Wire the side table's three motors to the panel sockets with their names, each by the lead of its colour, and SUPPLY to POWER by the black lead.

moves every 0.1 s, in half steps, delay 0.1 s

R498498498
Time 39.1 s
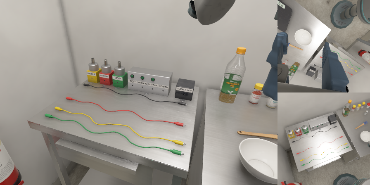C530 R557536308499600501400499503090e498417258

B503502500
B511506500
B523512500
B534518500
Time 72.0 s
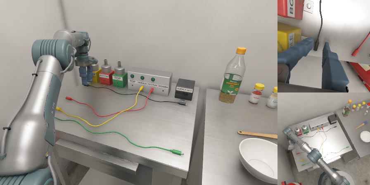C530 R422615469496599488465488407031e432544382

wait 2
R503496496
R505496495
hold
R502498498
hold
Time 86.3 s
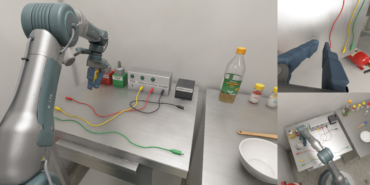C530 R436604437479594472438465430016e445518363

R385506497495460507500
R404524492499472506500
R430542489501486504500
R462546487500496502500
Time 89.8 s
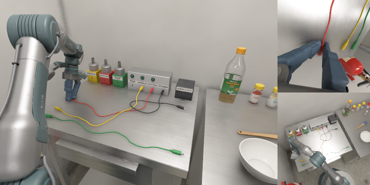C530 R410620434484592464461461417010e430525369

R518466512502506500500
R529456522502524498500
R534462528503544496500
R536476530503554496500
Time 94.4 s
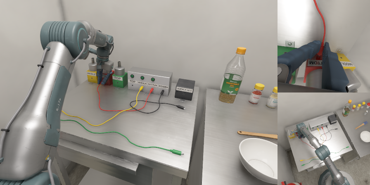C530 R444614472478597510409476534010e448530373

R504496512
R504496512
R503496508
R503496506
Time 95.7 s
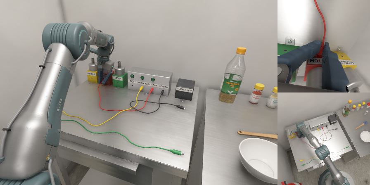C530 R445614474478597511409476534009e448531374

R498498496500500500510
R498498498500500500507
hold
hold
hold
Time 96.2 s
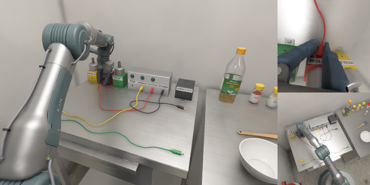C530 R445614474478597511409476534016e448531374

R500496498
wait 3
R498474488
R495454474500498500500
R479444446498484502500
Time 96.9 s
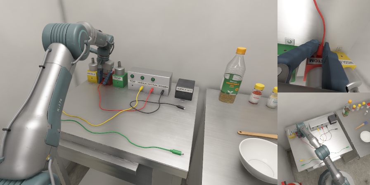C530 R445614474478597511409476534016e448530373

R460456424497468504500
R449474414497454504500
R445490414495444507500
R445498414495440507500
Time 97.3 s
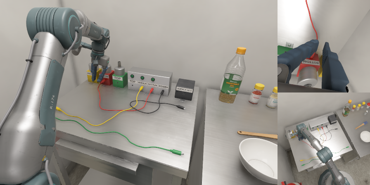C530 R438604460475597505405474515016e446519364

R447500414493440507500
R444498412493440507500
R447500414493440509500
R447500414495440509500
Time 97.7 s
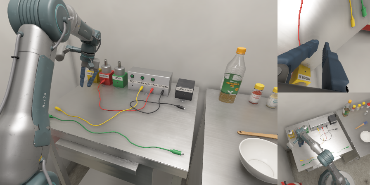C530 R426604443471595491408470475016e441513358

R447500414495440507500
R447498414495440507500
R449502416493442507500
R454522421495452505500
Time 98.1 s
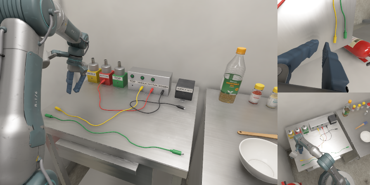C530 R415604426474594477428465440016e436509352

R459542433497464504500
R474546455496480502500
R487536477
R497522490
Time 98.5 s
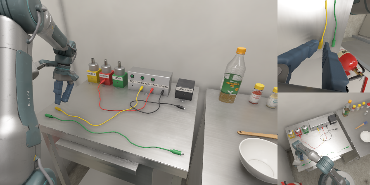C530 R406611412479592468448462424016e431507350

R499510494
hold
hold
hold
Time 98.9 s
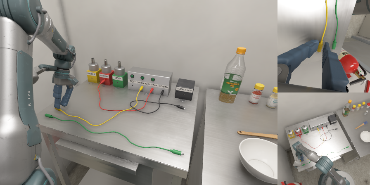C530 R405615411479592467448461424016e431508351

hold
hold
R504498499
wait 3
R498504496502498502500
R495512495502496502497
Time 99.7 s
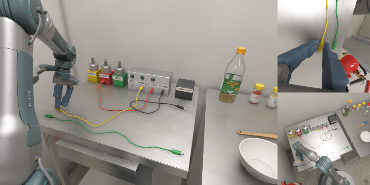C530 R406615411479592467448461424016e431508351

R495516493
R495516493
R497514492
R499510494
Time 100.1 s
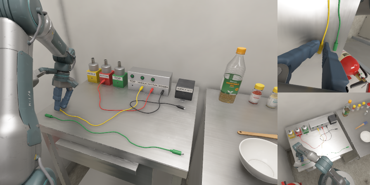C530 R405618411478592468450461423013e430509352

hold
R500500498
hold
hold
R500500498498500500487
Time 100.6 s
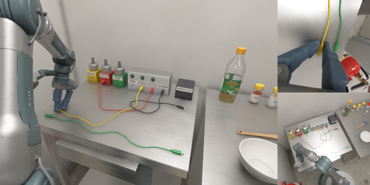C530 R404620410478592468450461423013e430509352

hold
hold
hold
hold
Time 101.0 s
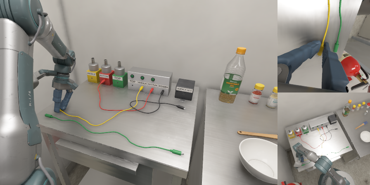C530 R404620410478592467450461423010e430509352

hold
R503480508
R504460518502504500500
R508442533502518498500
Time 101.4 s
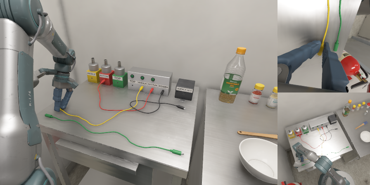C530 R404619411478592467450461423010e430509352

R512438547503534496500
R514454563503546494500
R515474573505552493500
R516492577505554493500
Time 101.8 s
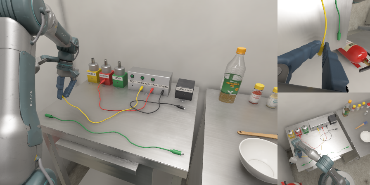C530 R407608420475593474433464435010e432509352

R518498578505556493500
R518502578505556493500
R518500580507554491500
R520500578507554491500
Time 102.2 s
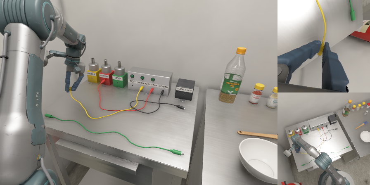C530 R411607439472595487409469470010e435513357

R520500578507554491500
R518500578507554493500
R518502578507554493500
R520510578505552493500
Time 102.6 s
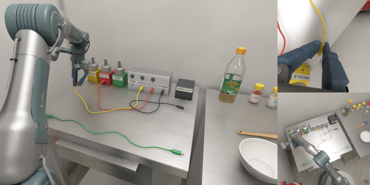C530 R415608456476597501403476507010e435518363

R522518576505546493500
R518524560505530495500
R514524543504514498500
R512514531502506498500
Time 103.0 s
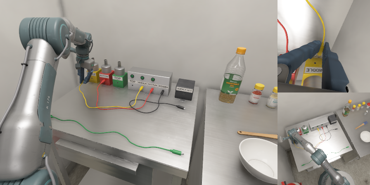C530 R419612470481598508408479533010e436527371

R512506527
R509498521502500500500
R508498513
R505498507
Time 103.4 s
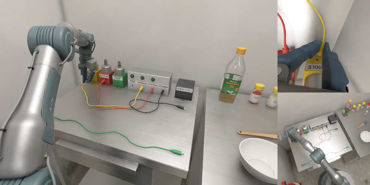C530 R422614476481598509408479535010e436533376

R502498504
hold
hold
hold
hold
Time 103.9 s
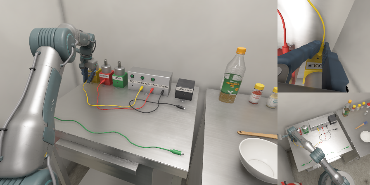C530 R422614477481598510408479534010e437534377

hold
R502498504
R505498507
R505498507
R505498505
R503496506
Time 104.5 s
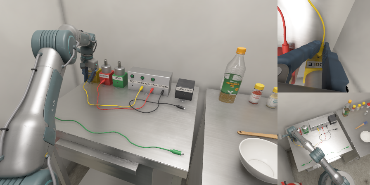C530 R423614478481598509408479534010e437536378

R505498507
R505498509
R505496511
R506496513
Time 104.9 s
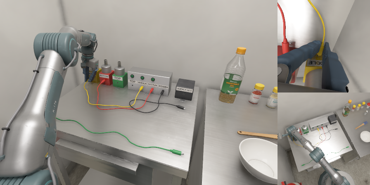C530 R423614480481598509408479535010e437539380

R506496513
R506496513
R506496515
hold
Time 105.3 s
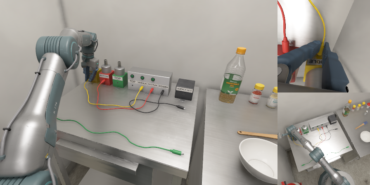C530 R424614480481598508409480535009e437541381

hold
hold
hold
R505498509
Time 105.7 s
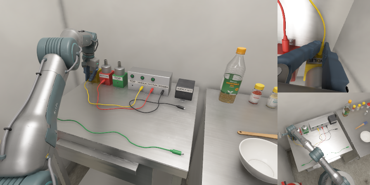C530 R424613481481598508409480535009e437542382

R505498511
hold
R505498511
hold
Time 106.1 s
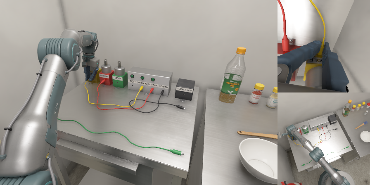C530 R424613482481598508409480535009e437543382

hold
R503498506
R502498500
R500498498
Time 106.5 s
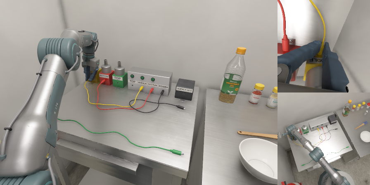C530 R424613482481598509409479535009e437543382

R499498496
hold
hold
hold
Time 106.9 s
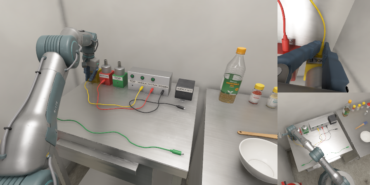C530 R424614482481598510408479535009e437540381

R499498494
hold
hold
hold
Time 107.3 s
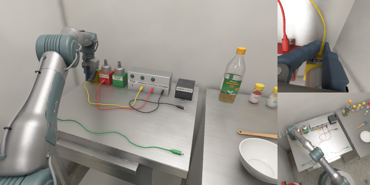C530 R424614482482598510408479534009e437540380

hold
R497498494498500500510
R497498494498500500508
R498498496
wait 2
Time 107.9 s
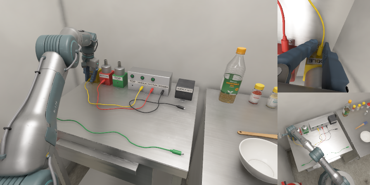C530 R424614481482598509408480534018e437540381

hold
hold
hold
R500474486
R498452472500498500500
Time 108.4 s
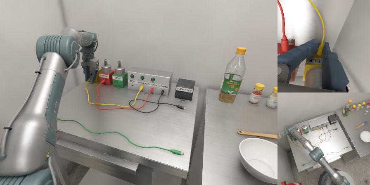C530 R424614481481598509408480534017e437540381

R488442441500484502500
R481456412499468504500
R475474398497452506500
R475490398493444507500
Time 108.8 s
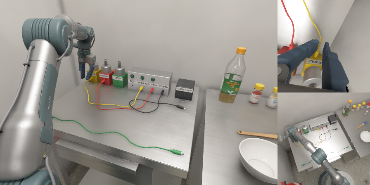C530 R421604468478597506405478520017e437527372

R473500403493440507500
R475500402493440507500
R475498400493440507500
R477498400493440507500
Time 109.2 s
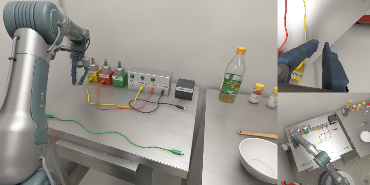C530 R415604448474596493406473480017e436517362

R477500402493438507500
R477498402493438507500
R477498402493440505500
R477498402493440505500
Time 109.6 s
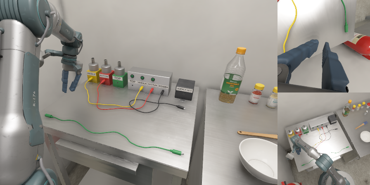C530 R409604428476595479425468443017e434510354

R477500402493438507500
R477502402493440507500
R480520408495452505500
R481538418494464503500
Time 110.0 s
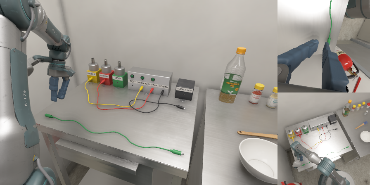C530 R404605408483593467456463418017e430505346

R487546445496480502500
R495538474
R499524490
hold
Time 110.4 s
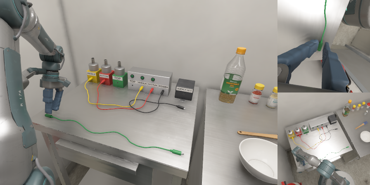C530 R401614399486592464467461414017e428504343

hold
R502498498
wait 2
R498506496500498500500
R493514493498496500496
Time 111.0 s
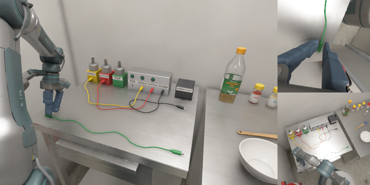C530 R401615398486592464467461414017e428504344

R495518491
R497518492
R499514494
R499510496
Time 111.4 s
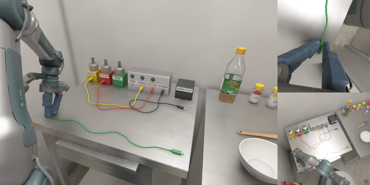C530 R400619397487592463469460414013e427505346

R501504496
hold
hold
R501500496500500500487
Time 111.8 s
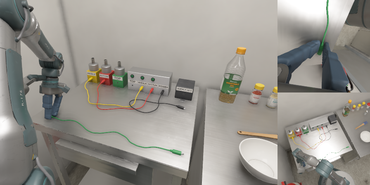C530 R400620397487592463469461414013e426505346

hold
hold
hold
hold
